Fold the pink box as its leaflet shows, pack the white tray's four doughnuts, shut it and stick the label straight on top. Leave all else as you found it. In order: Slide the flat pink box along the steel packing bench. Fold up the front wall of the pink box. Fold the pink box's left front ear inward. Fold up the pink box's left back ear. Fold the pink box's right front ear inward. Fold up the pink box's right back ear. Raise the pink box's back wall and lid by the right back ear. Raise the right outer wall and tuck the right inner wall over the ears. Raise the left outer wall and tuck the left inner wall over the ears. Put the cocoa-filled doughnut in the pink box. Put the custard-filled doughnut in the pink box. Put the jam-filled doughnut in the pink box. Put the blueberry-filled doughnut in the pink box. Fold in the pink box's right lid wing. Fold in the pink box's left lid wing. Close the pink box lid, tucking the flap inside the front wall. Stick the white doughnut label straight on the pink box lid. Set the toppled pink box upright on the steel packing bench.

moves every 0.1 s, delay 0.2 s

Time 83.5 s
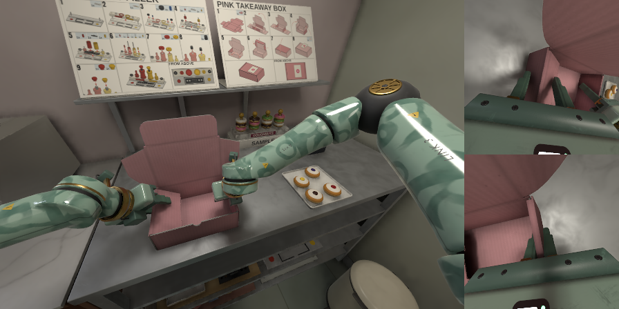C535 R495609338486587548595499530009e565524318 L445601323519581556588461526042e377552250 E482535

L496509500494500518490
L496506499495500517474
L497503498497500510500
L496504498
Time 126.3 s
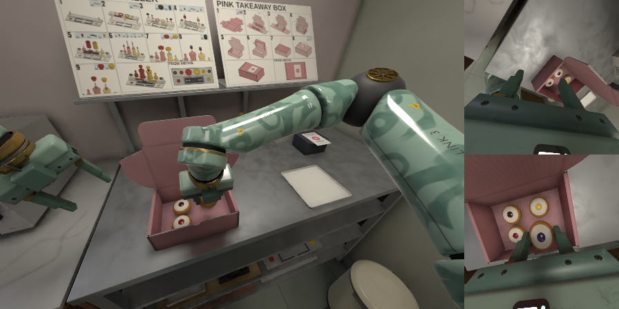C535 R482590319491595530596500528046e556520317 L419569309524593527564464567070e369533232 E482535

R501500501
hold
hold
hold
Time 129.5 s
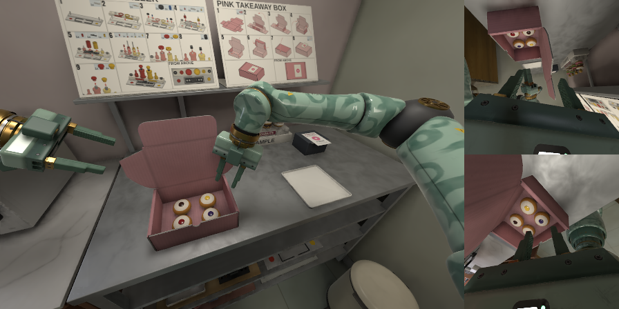C535 R497580327465593486589528464036e584533315 L428553325576554536477471593070e370538236 E482535

R517497508488512506500 L505490508495491485500e500515501
R517497508488512506500 L505490509495490485500e499515499
R517496508488512507500 L504490508495490486500e499513498
R518496508488512507500 L505490508495490486500
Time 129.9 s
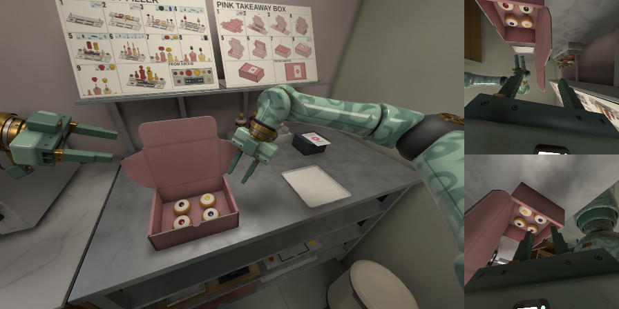C535 R504578330453585476577527443036e593538311 L430549329581540544459486590070e370544236 E482535

R518496508488512506500 L505490508496490486500
R517496509488512506500 L504491507496491487500
R514496511488511507500 L503494504498495492500
R512496513488511507500 L501497501500498497500
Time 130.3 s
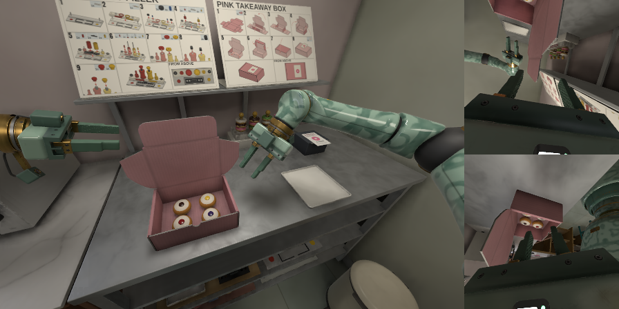C535 R511577334441576472564523427036e601542307 L431545332581528552446500584070e369547235 E482535

R509495516487512507500
R506496517487512506500
R502496518488512506500
R499496519488513507500
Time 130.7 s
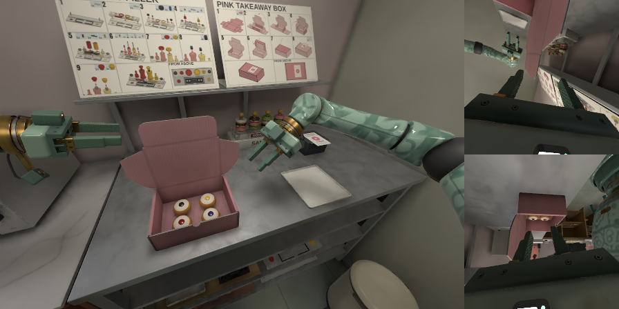C535 R515575342428563470546511412036e604546305 L431545332581526553445502583070e369548235 E482535

R498496518488512507500
R499496517489511506500
R499497511493507504500
hold
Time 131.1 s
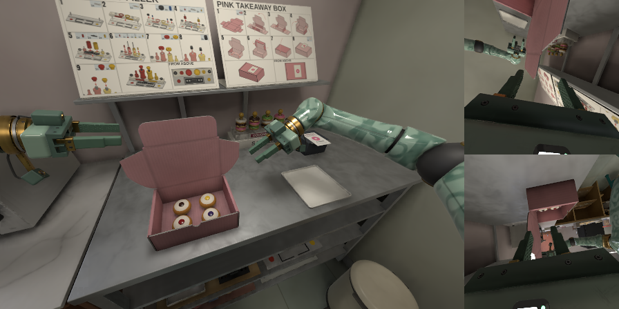C535 R515574349418552474530500405036e603549306 L431545332581526553445501583070e369548235 E482535

hold
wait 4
R500499498 L501499499
hold
hold
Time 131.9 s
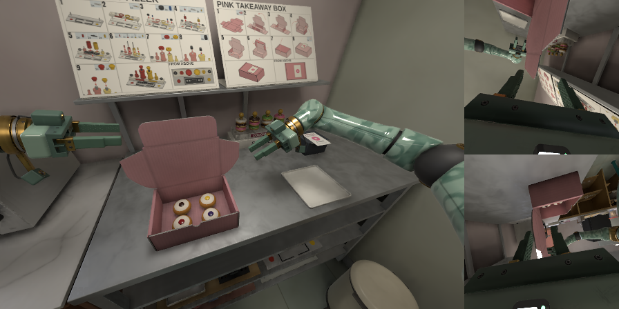C535 R515574350417550475529498404036e603549306 L432545332581526553445501583070e369548235 E482535

hold
R494500514500508500500 L513501503500506500500
R488500528501515500500 L526502507500511500500
R487501534501517500500 L531504510501513500500e518512532
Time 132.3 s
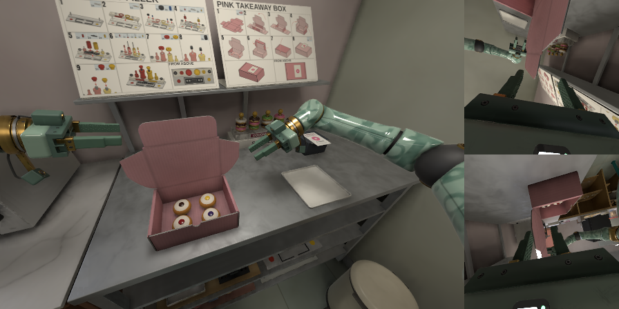C535 R514574352416550479524499403036e602549306 L434545333582526550448502585070e370548238 E482535

R486500532501518500500 L531503509501513500500e521516533
R481499526501518500500 L530502508501512500500e523515532
R477500518501517500500 L528502507501511500460e524513530
R471501505501511501500 L518502504501507500460e517509519
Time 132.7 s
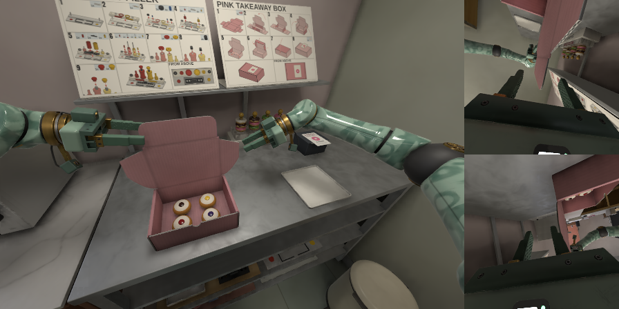C535 R507575366414551501499500400036e599550308 L447546337591526533465501594070e379553252 E482535

R471501491500503501526 L505500500500502500460e505503505
R481500477500497500500 L500499498500500500463
R495500470500493500500
R500500468500489500500
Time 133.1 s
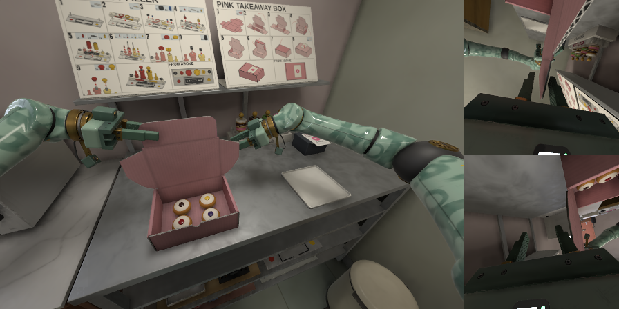C535 R496575362414550506493500400062e596550310 L452547338593526527472500596002e384556256 E482535

R495500469501486500500
R485499473500485500500
R475500476499484500500
R466501480500484500500
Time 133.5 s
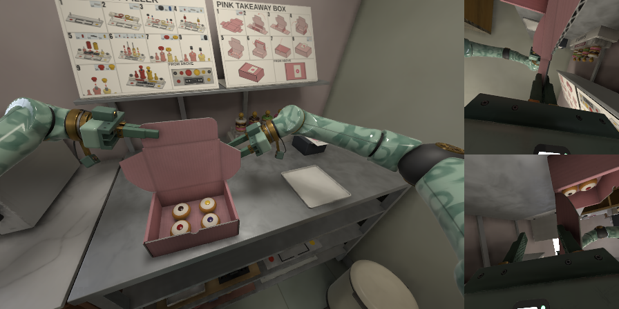C535 R493575351414550492509501400061e596551310 L452547337593526525474501597002e384555257 E482535

R464500485500486500460
R476499492500492500460
R492499498500498500460
R500499500501500500471
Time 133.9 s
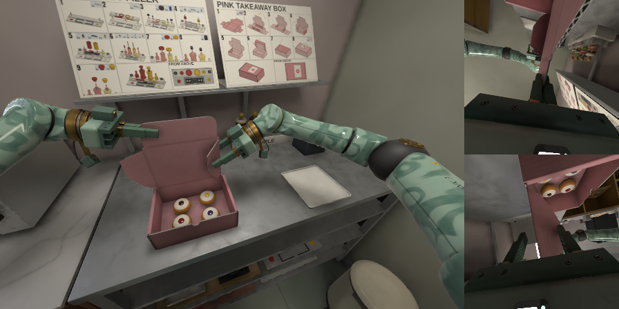C535 R481575345417550475529500404023e585552315 L452547338592526528471500596002e384556256 E482535

hold
hold
hold
hold
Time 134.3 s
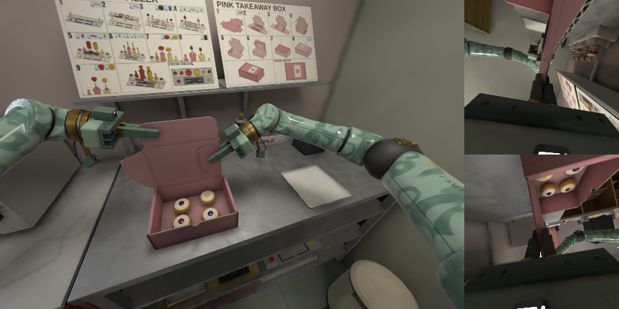C535 R481575345417550475530500404007e584552316 L452547338593526527472500596002e384556256 E482535

L498499500500499500534
L493499499500498501500
L477500494499495503500
L461501490498492504500
L454504492497489506500
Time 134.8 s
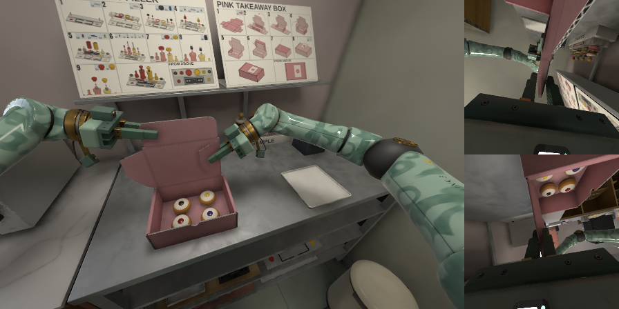C535 R481575345417550475529500404007e584551315 L447547337591528529469500595036e381555254 E482535

L456507499495486508500
L464511515495484510500
L473517528495484510500
L484529526495486508500
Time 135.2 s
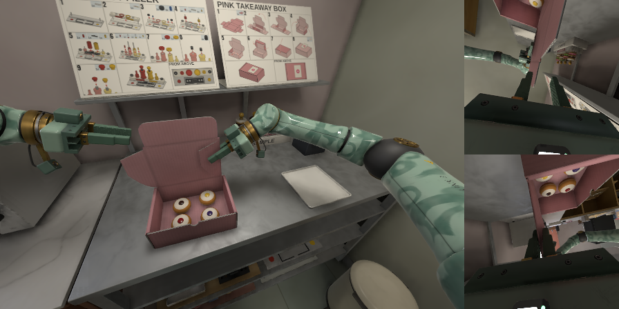C535 R481575345417551475529500404007e584552316 L430550337582538543453502588036e375551245 E482535

L493539517496488507500
L499546508498492505500
L503544500500498502526
L508528487500504500500
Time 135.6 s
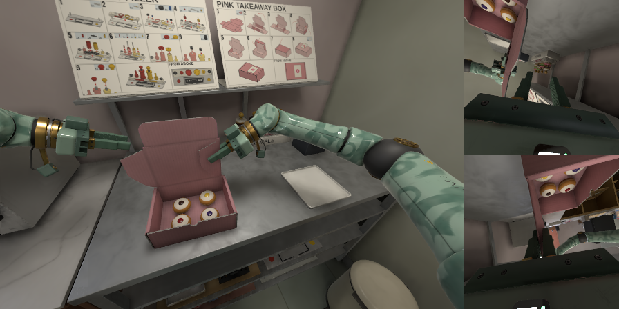C535 R481575345417550475529500404007e584552316 L424564346568550554437501578036e375554246 E482535

L514508477500508500500
L519499474500511500500
L522499478500513500500
L527500487500515500500
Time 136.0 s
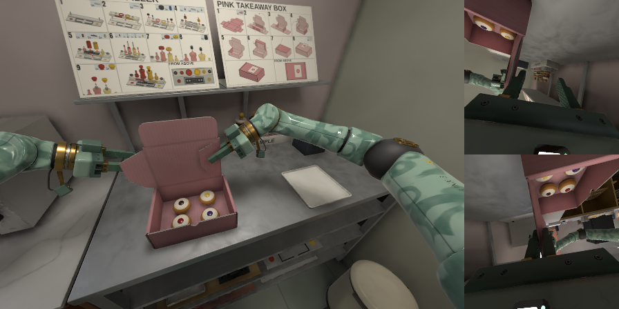C535 R481575345418550474531501405007e584552316 L429573339572550548445500583061e374558242 E482535

L534500494500516500500
L539499500500515500500
R498499501 L540499504500514500460
L526499504500508500460
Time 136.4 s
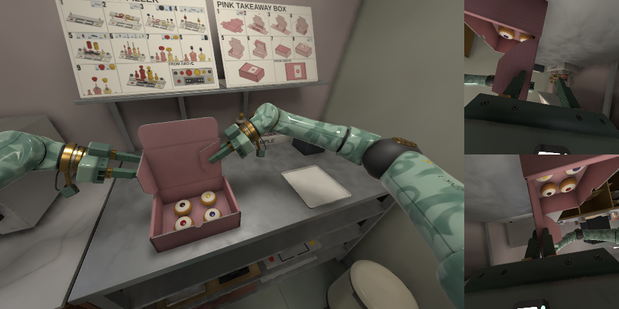C535 R481575345418551474530500405007e584551316 L440574335580550533462500592062e379559249 E482535

L509499502500502500460
L500499500500500500473
L500499499
hold
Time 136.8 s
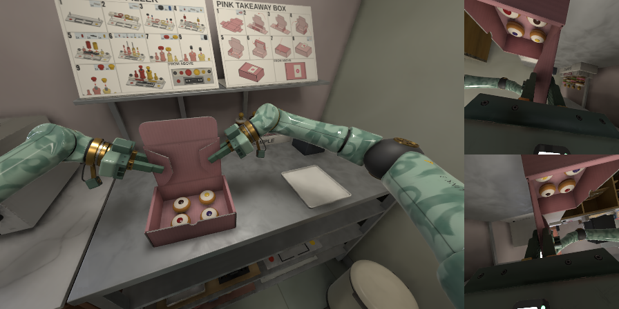C535 R481575345418551475530501404007e584552316 L448574336583550524472500596008e383559254 E482535

hold
hold
R500499498506501503500 L499499499507498501540
R501500496513501505500 L497498496513498503540
